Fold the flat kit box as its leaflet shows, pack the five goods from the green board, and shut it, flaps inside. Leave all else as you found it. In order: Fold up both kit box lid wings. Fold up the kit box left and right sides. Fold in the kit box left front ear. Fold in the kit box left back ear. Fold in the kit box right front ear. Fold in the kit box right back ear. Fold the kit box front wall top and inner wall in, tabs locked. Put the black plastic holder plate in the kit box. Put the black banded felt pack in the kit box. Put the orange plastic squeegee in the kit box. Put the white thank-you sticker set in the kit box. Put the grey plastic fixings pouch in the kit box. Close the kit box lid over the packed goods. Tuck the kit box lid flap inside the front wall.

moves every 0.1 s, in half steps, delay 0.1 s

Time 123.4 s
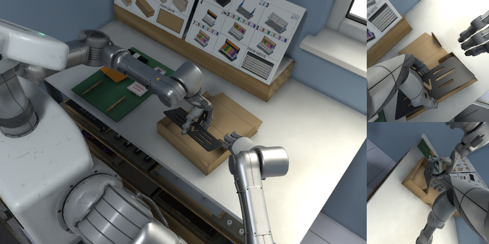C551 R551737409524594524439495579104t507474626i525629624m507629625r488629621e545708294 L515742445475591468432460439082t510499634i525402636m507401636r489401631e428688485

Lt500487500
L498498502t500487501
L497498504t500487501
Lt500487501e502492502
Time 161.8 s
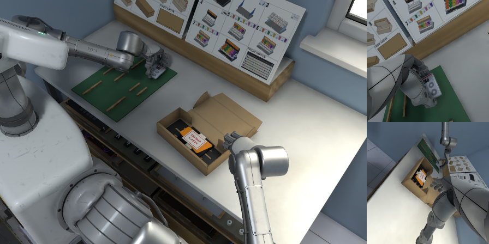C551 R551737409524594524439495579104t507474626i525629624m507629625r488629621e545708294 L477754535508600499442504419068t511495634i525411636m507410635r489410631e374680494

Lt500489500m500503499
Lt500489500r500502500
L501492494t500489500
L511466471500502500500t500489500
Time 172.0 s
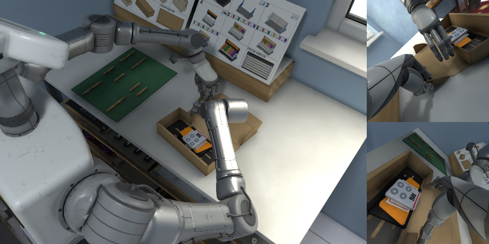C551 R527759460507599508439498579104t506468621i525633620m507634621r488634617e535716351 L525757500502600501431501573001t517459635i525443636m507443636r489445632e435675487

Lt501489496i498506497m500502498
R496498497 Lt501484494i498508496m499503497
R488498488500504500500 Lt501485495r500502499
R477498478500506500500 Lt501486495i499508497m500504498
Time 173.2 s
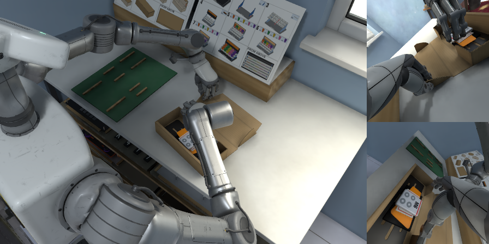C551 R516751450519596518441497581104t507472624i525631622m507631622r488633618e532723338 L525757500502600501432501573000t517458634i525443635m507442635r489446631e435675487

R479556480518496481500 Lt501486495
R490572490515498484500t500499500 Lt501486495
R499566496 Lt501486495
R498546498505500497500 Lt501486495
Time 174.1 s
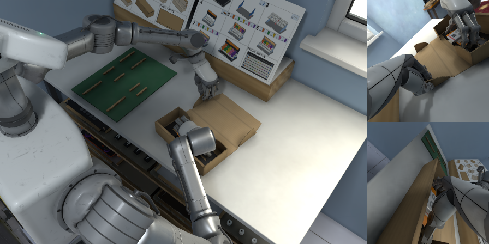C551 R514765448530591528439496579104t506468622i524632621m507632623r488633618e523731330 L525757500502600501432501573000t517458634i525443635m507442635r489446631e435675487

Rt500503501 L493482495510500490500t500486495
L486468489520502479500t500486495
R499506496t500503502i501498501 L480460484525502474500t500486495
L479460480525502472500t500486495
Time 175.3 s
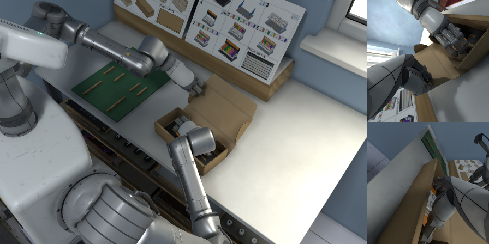C551 R513765448530591529439495579104t506468622i525632622m507632623r488633618e523731330 L511736487547578542433500574000t517458634i525443635m507443635r489447630e386679496

L469488470515500482500t500485494
Ri501497501 L488496488507500493500t500485494
Lt500488495i499507497m499503499r500498501
Ri500496502 Lt500486495i498508497
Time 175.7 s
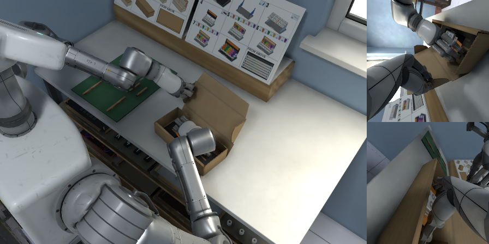C551 R513765448530591529439495579104t506468622i526632622m507632623r488633618e523730330 L506734483555568549433501574000t517458634i525443635m507443635r489447630e378686492

Lt500485494
Rt500503502 Lt500485494
Ri499496502 L502500500498500502500t500485495
L522506516490500512500t500485495i499509497
R501504496t500503502 L539514533480500523500t499488495i499508497
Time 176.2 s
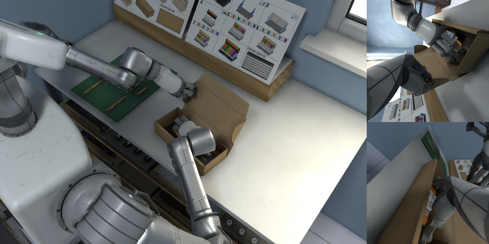C551 R513765448530591529439495579104t506468622i525632622m507632623r488633618e523731330 L507734484554569548433501574000t517458634i524443635m506443635r489446630e381684494

R498490498500504502500t500503501i500496502 L541516535480500523500t500486495
R492468499500506502500 L528512523485500518500t500485494m500504498
R490430498i500499501 L513502508t500484494r500501499
R497400493500502502500t500500501m500498502r500499501 L502496500t500484494
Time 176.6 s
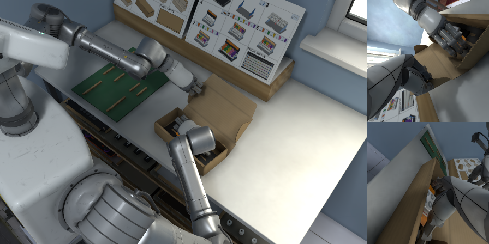C551 R512761448530592527440495580104t507471623i525628624m507632623r488633618e523730331 L514738490543581538433501574000t517458634i525444635m506443635r489445631e393671498

R523400475492500509500t500501501i500501499m500499500r500497503 Lt500485494i498508497r500501500
R544418455483502517500t499504503i500498501m500497501r500497503 Lt499485494
R556450445482512523500t500502501i500499501m500498501e548466482 Lt499485494
R554476446485522526500i500501499m500499500r500498501e521488471 Lt499485494
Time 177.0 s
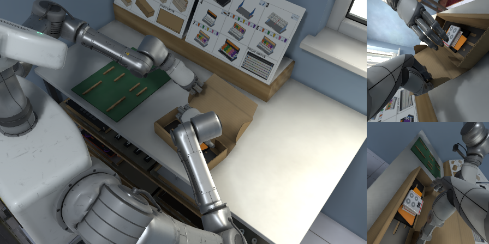C551 R518743442523595521442496581104t507473626i525628624m507630624r488630621e534723330 L514738490543582538433501574000t517458634i525444635m506443635r489446631e393671498

R549494450488530524500t499503502i500499501m500499501 Lt499485495r500501500
R547502451488532520500t500501500i500499501m500499501 Lt499485495
R549504454490532521500t499499499i500501500m499500500 Lt499485495
R549506454490532521500t500499499i500495504m500495504r500495504 Lt499485494
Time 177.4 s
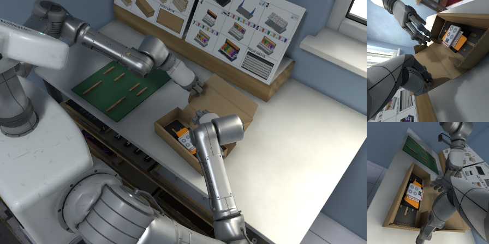C551 R527742432510599510461495592104t507475627i525628625m507628625r488629621e534723322 L514738490543582538433501574000t517458634i525444635m506443635r489447631e393671498

R548504456494530523500t500502500i500498502m500498502r500499501 Lt499485494
R548506458497528528500t500501500i500499500m500500501 Lt499485494
R548504458499528528500i500502499m500502499 Lt499485494
R548504456499528528500 Lt499485494
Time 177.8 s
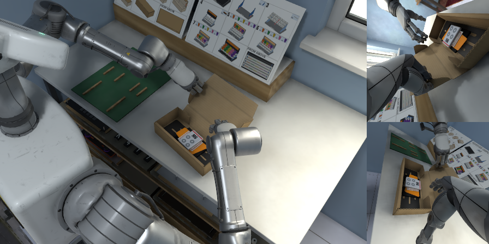C551 R537744423493600506482493598104t507476626i525626626m506627627r488627623e534724313 L514738490543582538433501574000t517458634i525444635m506443635r489447631e393671498

R548506456499528528500e490504466 Lt499485494
R550506456499528528500e491502470 Lt499485495
R548506458497526528500e493500470 Lt499485495r500501500
R546506459499526528500 Lt499485495
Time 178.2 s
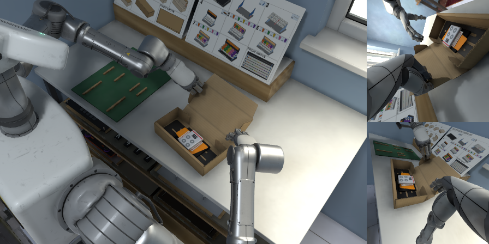C551 R546745414474596508504492600104t507475626i525627626m506627626r488627622e532724305 L514738490543582538433500574000t517458634i525444635m506443635r489447631e393671498

R537508472501526529500 Lt499485494
R526512488505526529500 Lt499485494r500501499
R517516509507524530500 Lt499485494
R509520520509524530500 Lt499485494
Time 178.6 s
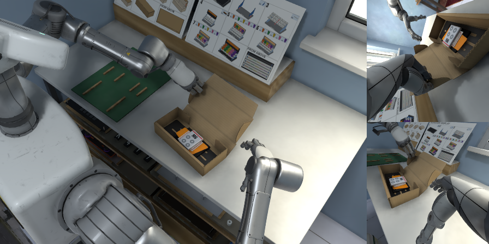C551 R553747410456588517523493597104t507475626i525627626m506627626r488627622e529726303 L514738490543582539433500574000t517458634i525444635m506443635r489448631e393671498

R504520525509524530500 Lt499485495
R503520527511524528500 Lt499485495
R503520527511524528500 Lt499485495
R504520525511524528500 Lt498485494
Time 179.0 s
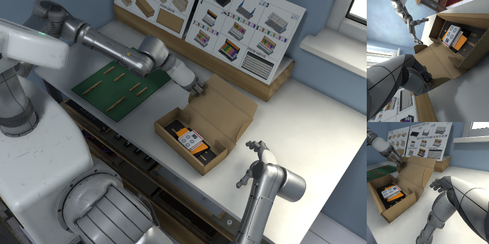C551 R554751416442576531540493591104t507475626i525627626m506627626r488627622e523731307 L514738490543582538433500574000t517458634i525444635m506443635r489448630e393671498

R502520525511524530500 Lt498485494
R500522526511524530500 Lt498485494
R496526538513518531500 Lt498485494
R490526547515512529500 Lt498485494
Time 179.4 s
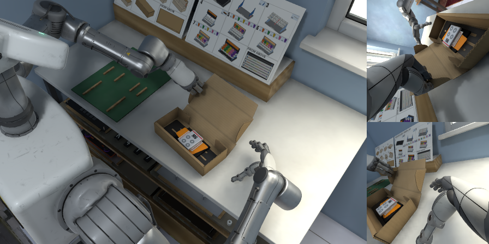C551 R554755423434559547556497583104t507475626i525627626m506627626r488627622e516735312 L514738490543582538433500574000t517458634i525444635m506443635r489448630e393671498

R490516533511506518500 Lt498485495m500503499
R494506511 Lt498485495
Lt498485494
Lt498485494
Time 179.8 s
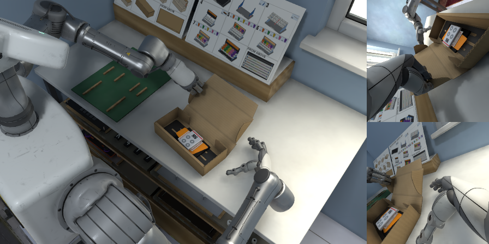C551 R552757429430548552559499581104t507475626i525627626m506627626r488627622e514736316 L514738490543582538433500574000t517458634i525444635m506443636r489448630e393671498

Lt498485494
Lt498485494r500499500
R498498502 Lt498485494
R486500510 Lt498485494
R472500520 Lt498485494
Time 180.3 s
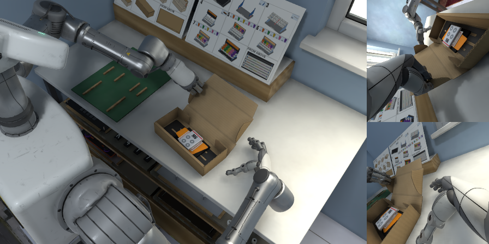C551 R552757429430548552559499581104t507475626i525627626m506627626r488627622e514736316 L514738490543582538433500574000t517458634i525444635m506443636r489447630e393671498

R465502526 Lt498485494
R467502527500498500500 Lt498489496i499506498
R479500517 Lt499496499i500502499m500501499
Lt500501500i500499500m500499500
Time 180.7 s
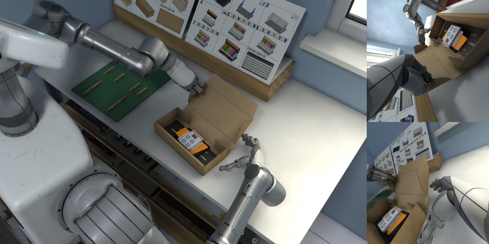C551 R545758435429548552558499581104t507475626i525627626m506627626r488627622e511737319 L514738490543582538433501574000t517458634i525443636m506443636r489447630e393671498

R498498498 Lr500499500
Lm500499500r500498500
Lt500500499i500499500m500499500r500498500
Lt500502500i500497500m500497500r500496500
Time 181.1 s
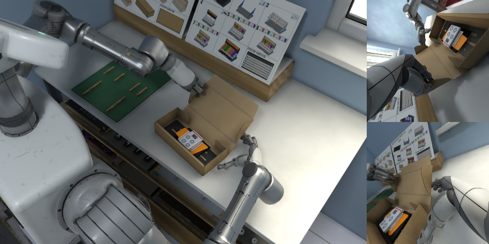C551 R545758435429548552558499581104t507475626i525627626m506627626r488627622e511738319 L514738490543581539433500574002t517460634i525442636m507441636r489445630e393671498

Lt499507500i500492500m500492500r500491500
Lt498510500i500489500m500489500r500490500
Lt498511500i500488500m500489500r500489501
Lm500492500r500489501
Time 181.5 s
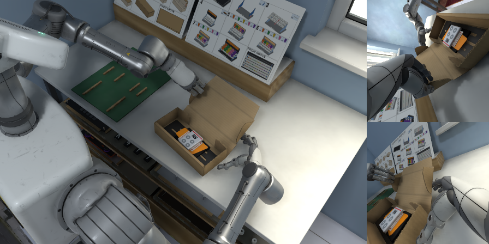C551 R545758435429548552558499581104t507475626i524627626m506627626r488627622e511738319 L514738490543581539433500574020t516468634i525432636m507432635r489435630e393671498

Ri501499500 Lt500503500m500496500
hold
hold
L495492495t500501500i500498500m500499500r500498500
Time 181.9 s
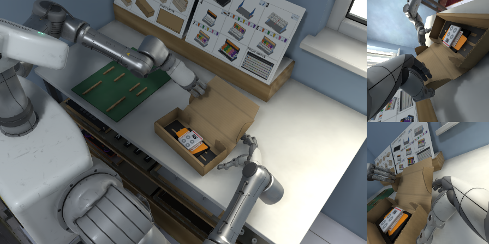C551 R545758435429548552558499581104t507475626i525626626m506627626r488627622e511738319 L514738490543581539433500574030t515473634i525427636m507426635r489426631e393671498

L480466476t500502500i500497500m500497500r500497500
L465444457500498500500i500498500m500498500r500498500
Ri501501499 L473462447496496501500t499504500i500496500m500496500r500496500
L493496444491494505500t500502501i500499500m500499500r500498500
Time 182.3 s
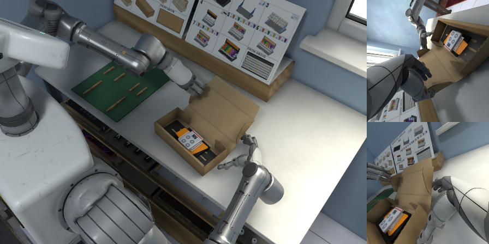C551 R545758435429548552558499581104t507475626i525626626m506627626r488627622e511737319 L509731484543581539432501574034t514474634i525424636m507424635r489424631e388670498

L508520444491494505500t499504500i500496500m500496500r500496500
L512522443491494505500t500501500i500499500m500499500r500499500
L510522443491494505500t499504500i500496500m500496500r500496500
L508520443491494505500t500501500i500499500m500499500r500499500
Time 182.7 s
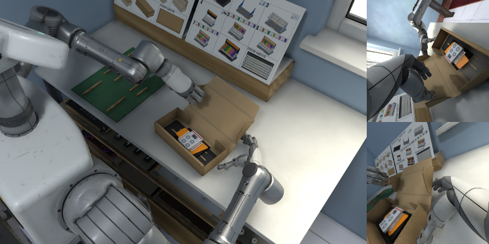C551 R545758435429548552558499581104t507475626i525627625m506627626r488627622e511737319 L511735473538585535429503570041t514478634i525421636m507420636r489420631e392679496

Ri500500501 L506522444491494505500t499504500i500496500m500496500r500496500
L508520444491496505500t500501500i500499500m500499500r500499500
L507520448491496503500t499504500i500496500m500496500r500496500
L505520450493496503500t500501500i500499500m500499500r500499500
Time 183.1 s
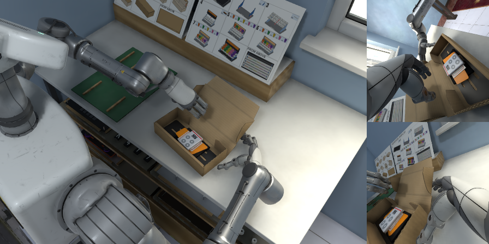C551 R545758435429548552558499581104t507475626i525628626m506627626r488627622e511737319 L512740462534589531426505568047t513481634i525417636m507417636r489417631e396687493

L499520457t499504500i500496500m500496500r500496500
Ri501499500 L496520463t500501500i500499500m500499500r500499500
L496520465t499504500i500496500m500496500r500496500
Ri501499500 L496520465t500501500i500499500m500499500r500499500
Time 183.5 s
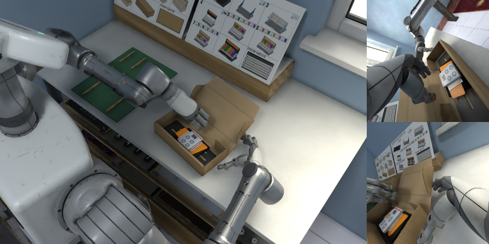C551 R545758435429548552558499581104t507475626i525627626m506627626r488627622e511738319 L512744454533590529425505566054t513484634i525414636m507414636r488414631e398694489

L496520465t499504500i500496500m500496500r500496500
L495518469t499506500i500494500m500494500r500494500
L496512479t499509500i500491500m500491500r500491500
Lt498510500i500490500m500490500r500490500
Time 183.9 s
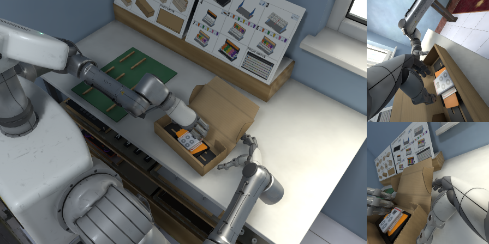C551 R545758435429548552558499581104t507475626i525626626m506627626r488627622e511738319 L512748447533590529425506566065t512489634i525408636m507408636r488408631e398699486

Lt498511500i500489500m500490500r500489500
Lt498511500i500489500m500489500r500489500
Lt498511499i499493500m500489499r500490500
Lt499510498i499491498m500489499r500490499
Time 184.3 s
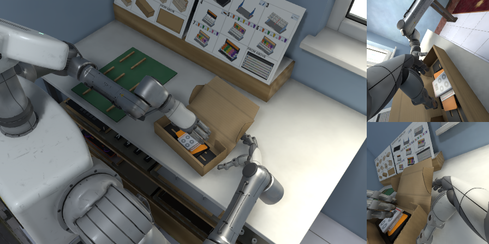C551 R545758435429548552558499581104t507475626i525626626m506627626r488627622e511737319 L512749447533590529425506566094t510504634i525393636m507394636r488393632e398699486

Lt499510496i500490496m500490497r500490497
Ri500501500 Lt499510494i500488494m500490495r500489495
Lt499511494i500489494m500490494r500491494
Lt499512495i500489493m500489493r501492494
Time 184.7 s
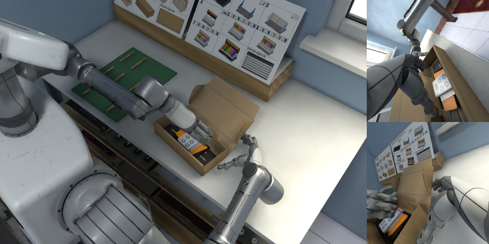C551 R545758435429548552558499581104t507475626i525627626m506627626r488627622e511737319 L512749447533590529425506566104t508517629i525381631m507381631r488380627e398699486

Lt499512495i500489492m499489492r501492494
Lt499507497r500491494
Lt500504498
Lm500499499
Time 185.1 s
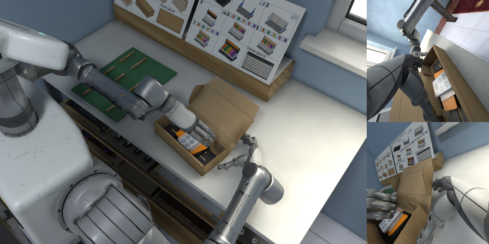C551 R545758435429548552558499581104t507475626i525627626m506627626r488627622e511737319 L512749447533590529425506566104t507529625i525369622m506369623r489369620e398699486

hold
Ri501499501
hold
Ri501499500
hold
L498516500
L496548501
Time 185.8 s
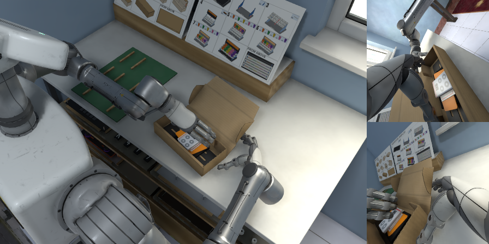C551 R545758435429548552558499581104t507475626i525626626m506627626r488627622e511737319 L512749447533590529425506566104t506531623i525368622m506368622r489367619e398700486

L496570501500502500500
L496568501
L498556502
L498544500
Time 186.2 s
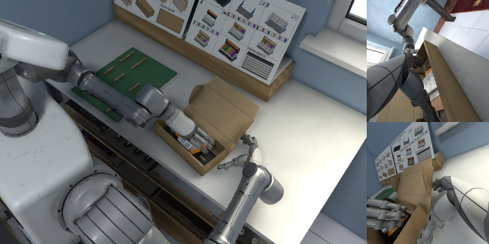C551 R545758435429548552558499581104t507475626i525626626m506627626r488627622e511737319 L511762448533590529426505567104t506531623i525368622m506368622r489367619e397706482

R488498490 L498528498
R470498475500502500500i500501500e471514481 L496516499
R455500464 Lt500497501
R450500463
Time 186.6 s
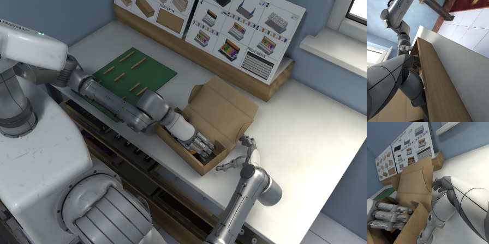C551 R542758431430548552559499581104t507475626i525629625m506627626r488627622e506740315 L511765447533590530426504567104t506533622i523367621m506368622r489367619e397707481

R449498465502502500500i501498501 Lt500496502i503502502
R451498467502504500500i501496502 Lt500496503i503503502
R460498475i501494503 Lt500495503i504504502
R476500486i501492504 Lt501495503i504504502
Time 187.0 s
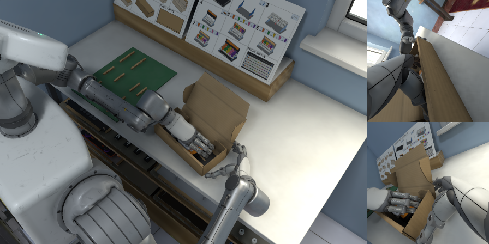C551 R533758424432548555562498579104t507475626i525633623m506627626r488627622e496742307 L511765447533590530426505568104t506533621i523367621m506368622r489367619e397707481

Ri500490505 Lt501494504
Ri499490505 Li503505503
Ri498489505 Lt501493504i503505503
Ri498489505 Lt501493504
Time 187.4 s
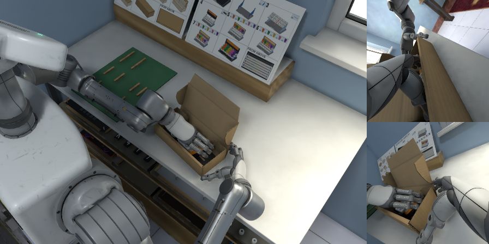C551 R532757423432548555562498578104t507475626i527631623m506627626r488627622e496742307 L511765447533590530426505567104t506533621i524367621m506368622r489367619e397707481

Ri497489505 Lt501492505i503506504
Lt501493505
Ri497490505
Li504507504
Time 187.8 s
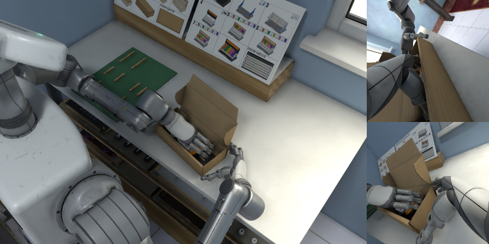C551 R531757423432548555562497579104t507475626i526627625m506627626r488627622e496742307 L511765447533590530426505567104t506533621i524367621m506368622r489367619e397707481

R488504500498506502500i498492504
R472502497499520504500 Lt501493504
R464502498501530504500t500501500m500499500e421512486 Li503508504
R467500502504530503500i500496502e432508484
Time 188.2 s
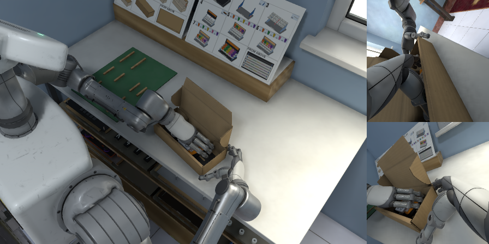C551 R528758423436547561569499573104t507475626i524623627m506627626r488628622e486744305 L511765447533590529426505567104t506533621i525367621m506368622r489367619e397707481

R479500504504522503500t500503501i501500500m500496503r500497502e460504487
R489500504502512500500t500504501i501498501m500499500r500494504e486500489 Lt501494504i501509504
R498498502t499511504i501493503m500497500e504498489
R502498500502502498500t499521506i501486505m500495500e512496490
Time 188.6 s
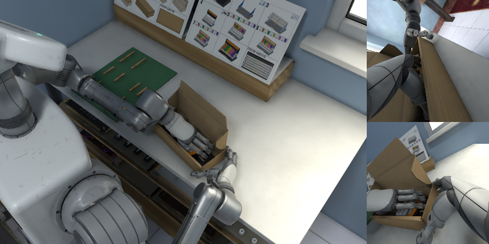C551 R526758424445545570578499562104t508480627i523628625m506625627r488624625e481744303 L511765447534590529427506568104t506533621i526367621m506368622r489367619e397707481

R504498501502502498500t499530507i501481507m500492502r500495502e512498492
Rt498526504i501483506r501495502 Lt501494504i500509505
R500498500t499526503i500482506m500493502r501495502
Rt498526503i500482506m500493502 Li500510505
